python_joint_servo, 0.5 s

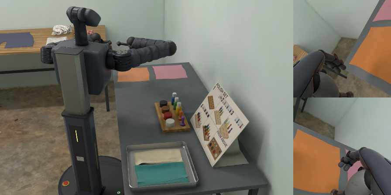R joints 91 47 -96 114 48 -71 75, 567 -160 176, 8 -1 -100, 100 1 8, 50, tips 15 14 124, 24 79 125, 6 79 125, -10 41 66, -21 40 60. L joints 72 30 -72 103 42 -78 56, 592 58 177, 8 -1 -100, -97 23 -8, 50, tips 15 -14 125, 24 -79 126, 6 -79 125, -10 -40 66, -21 -39 59. Torso joints 669. Base. Camera -1442 -719 1070, 84 20 -50, 22 -97 -1
right.servo_j([1.580, 0.817, -1.671, 1.990, 0.837, -1.245, 1.317])
right.gripper.move(0.050)
right.move_thumb(0.015, 0.014, 0.124)
right.move_index(0.024, 0.079, 0.125)
right.move_middle(0.006, 0.079, 0.125)
right.move_ring(-0.010, 0.041, 0.066)
right.move_little(-0.021, 0.040, 0.060)
left.servo_j([1.263, 0.531, -1.263, 1.803, 0.740, -1.361, 0.974])
left.gripper.move(0.050)
left.move_thumb(0.015, -0.014, 0.125)
left.move_index(0.024, -0.079, 0.126)
left.move_middle(0.006, -0.079, 0.125)
left.move_ring(-0.010, -0.040, 0.066)
left.move_little(-0.021, -0.039, 0.059)
torso.move(0.669)
base.move(0.000, 0.000, 0.000)

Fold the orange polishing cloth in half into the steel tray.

right.servo_j([1.518, 0.830, -1.685, 1.779, 0.883, -0.987, 1.041])
right.move_index(0.024, 0.080, 0.125)
right.move_little(-0.021, 0.040, 0.059)
left.servo_j([1.218, 0.383, -1.305, 1.647, 0.602, -1.395, 1.115])
left.move_little(-0.021, -0.040, 0.059)
base.move(0.000, 0.000, -0.001)
